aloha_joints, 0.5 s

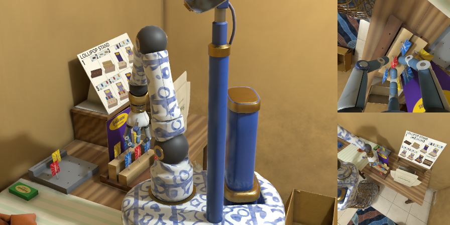R joints 52 11 -21 132 12 35 -48, 195 -317 180, 5 -4 -100, 83 -56 7, 26, tips 0 -21 147, 18 10 146, -18 10 146. Torso joints 559. Base. Camera 152 1219 1038, -5 -90 -43, -100 6 0
[0.909, 0.184, -0.367, 2.304, 0.205, 0.613, -0.836, 0.18, 0.000, -0.021, 0.147, 0.018, 0.010, 0.146, -0.018, 0.010, 0.146, 0.559, 0.000, 0.000, 0.000]

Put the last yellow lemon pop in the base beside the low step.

[0.596, 0.204, -0.278, 2.211, 0.101, 0.694, -0.337, 0.18, 0.000, -0.021, 0.146, 0.018, 0.010, 0.146, -0.018, 0.010, 0.146, 0.559, 0.000, 0.000, 0.000]
